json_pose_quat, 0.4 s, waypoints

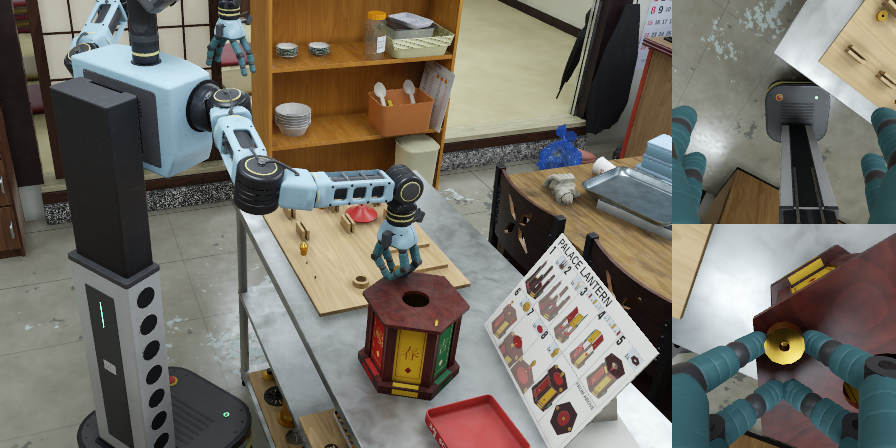R 142 -647 210, 0 -1 -100, -8 -100 1, 20, tips 18 -17 131, 19 18 131, -19 5 127, -19 -7 127. L 440 92 442, 0 0 -100, 0 -100 0, 112, tips 19 66 131, 19 -66 131, -19 -66 131, -19 66 131. Base. Camera -1047 -1258 1126, 72 47 -52, 57 -82 5
{"right": {"position": [0.142, -0.647, 0.210], "rotation": [0.003, 0.999, -0.042, -0.001], "gripper": 0.020, "thumb": [0.018, -0.017, 0.131], "index": [0.019, 0.018, 0.131], "middle": [-0.019, 0.005, 0.127], "ring": [-0.019, -0.007, 0.127]}, "left": {"position": [0.440, 0.092, 0.442], "rotation": [0.001, -1.000, 0.000, 0.001], "gripper": 0.112, "thumb": [0.019, 0.066, 0.131], "index": [0.019, -0.066, 0.131], "middle": [-0.019, -0.066, 0.131], "ring": [-0.019, 0.066, 0.131]}, "base": [0.000, 0.000, 0.000]}

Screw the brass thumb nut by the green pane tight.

{"right": {"position": [0.154, -0.633, 0.211], "rotation": [-0.001, 0.835, -0.550, -0.001], "gripper": 0.005, "thumb": [0.018, -0.005, 0.126], "index": [0.019, 0.000, 0.124], "middle": [-0.019, 0.001, 0.125], "ring": [-0.019, -0.001, 0.125]}, "left": {"position": [0.441, 0.092, 0.442]}}
